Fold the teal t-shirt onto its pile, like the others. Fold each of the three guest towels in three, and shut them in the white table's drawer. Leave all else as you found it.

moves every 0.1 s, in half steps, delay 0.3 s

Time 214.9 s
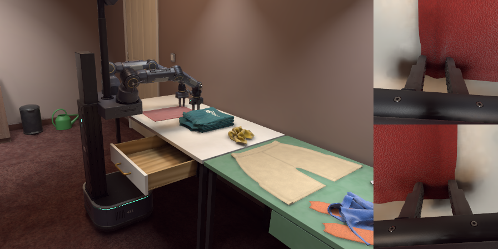C520 R523678816500600500585500553027e485586756 L494678866500600500415500447025e430584836

R492504494500500500492 L490504494500500500495
R492504494 L490504494500500500495
R492504494500500502495 L492504494
hold
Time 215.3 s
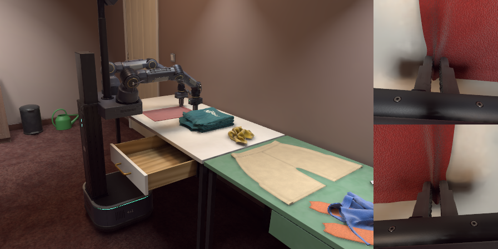C520 R522678815500600500585500553007e485585755 L493678865500600500415500447006e430581835

hold
L494506498500500502490
hold
hold
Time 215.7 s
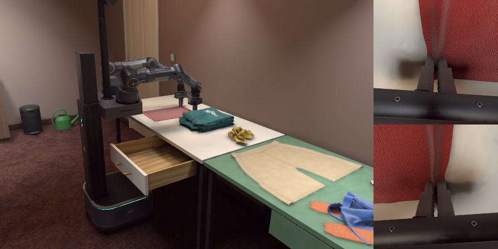C520 R522678815500600501585500553005e485584754 L492678865501600500415501447005e430580835

R494492496498500500500 L494494496
R492480496 L492482496
R490470494 L488474492
R486468490500500498500 L484468490
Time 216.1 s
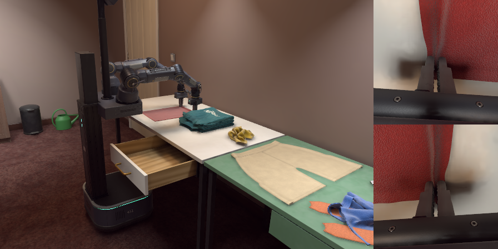C520 R521678815500600500585500553005e485584754 L492678864500600500415500447005e430580835

R482468488502500496500 L480468488502500498500
R478470486504500494500 L478470486502500494500
R476472484504500494500 L476470482504500494500
R474474482504500494500 L472472483504500494500
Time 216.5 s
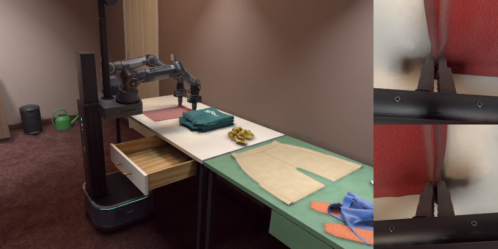C520 R520673814500600500585500553005e486578753 L490674863500600500415500447005e429573835

R472478483506500492500 L470478483506500492500
R468482481506500490500 L466484481506500490500
R466486479508500488500 L466486479508500488500
R466490481508500486500 L464488479510500488500
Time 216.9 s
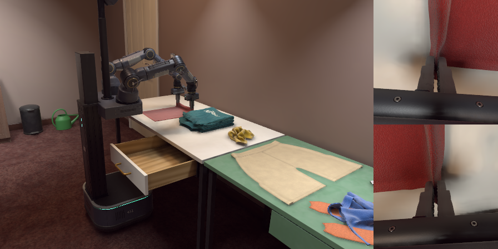C520 R514667810506600503585493553005e486565746 L484667860505600503415506447005e425557832

R466492479510500486500 L464492477510500486500
R464494479510500484500 L464494477510500484500
R466498479510500484500e472458508 L464498479510500484500
R466500479512500482500e464458523 L464502479512500482500
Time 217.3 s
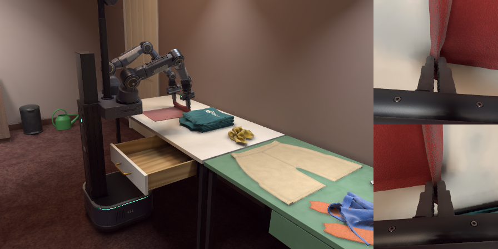C520 R508665807514599508584484552004e483556744 L478665856513599509416516448004e421548829

R470506481512500482500e457462539 L466506481512500482500
R470510481512500482500e455472549 L470508481512500482500
R472512481510500482500e477492528 L472512483512500482500
R472514481510500484500e514516496 L472514483512500482500
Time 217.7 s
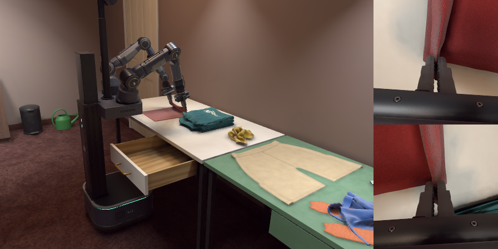C520 R501664802526595516581469551004e476546746 L470664851526595516419530449004e419541824

R474516482512500484500e536534479 L472516481512500484500
R476514486512500484500e538538481 L474514482510500484500
R474514486512500484500 L474514484510500484500
R474514486512500484500 L472516485510500486500
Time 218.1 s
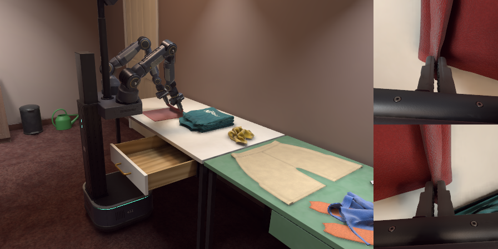C520 R493668797539589524575454548004e474545749 L463668847540588525425547453004e422542815

R478516488510500486500 L476516484510500486500
R480516488508500486500 L478516486508500486500e522536488
R480516488508500486500 L480516488508500488500e520536492
R480516490508500488500 L480516490508500488500
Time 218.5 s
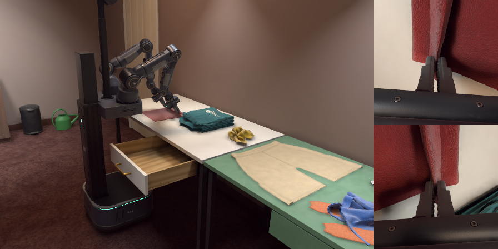C520 R488671794549582531569442544004e481555748 L457671843549582531431558457004e427548809

R486510492506500492500 L486512492506500492500
hold
R498500498 L498500498
hold
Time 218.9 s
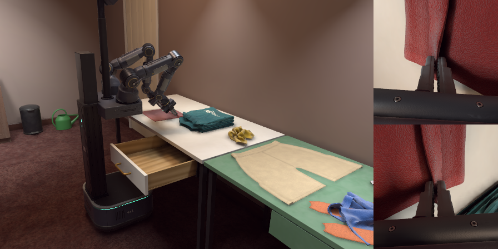C520 R484675792556575535563434540004e483563751 L453675841556575535436566460004e431555807

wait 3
L500500500
hold
hold
R498498500500500500513 L498498500500500498513
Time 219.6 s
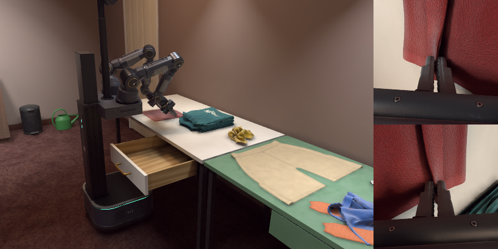C520 R484675792557575535563433540004e483563751 L453675840556575535437567461004e431555806

R502494502 L502494502
R506488504500500500526 L506488504500500500526
R504478502 L504478504
R498470498500500498520 L498470498500500500526
R484460490 L484460490
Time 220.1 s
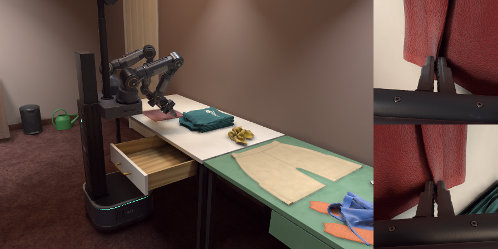C520 R484675792556575535563434540004e483563750 L453675841557574535437567460004e431555807

R470456483500500502500 L470456483500500502500
R460460477494500510500 L460460475494500510500
R453468471488500518500 L453468471488500518500
R447472465486500524500 L445472469484500522500
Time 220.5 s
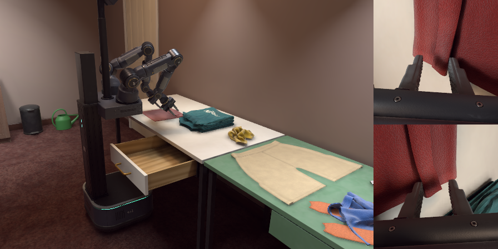C520 R483667791557575535563433540036e481554748 L452668840556575535437566460036e427546805

R443474463484500526500 L439474465484500526500
R441478461482500526500 L437476463484500526500
R441482461482500526500e460444483 L439480463482500526500
R445486465484500526500e462452487 L445486467482500526500
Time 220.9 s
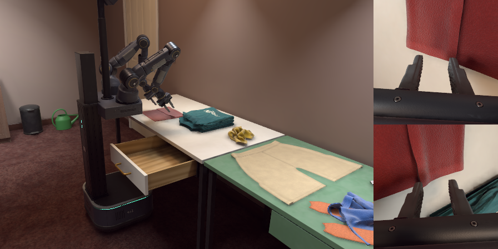C520 R472660784545585529572447545036e475541742 L441661833545585528428553455036e416532805

R451492469484500526500 L451492471484500526500
R460500473484500524500 L460500475484500524500
R468508477484500524500 L470508479484500522500
R474514482484500522500 L476514482486500522500
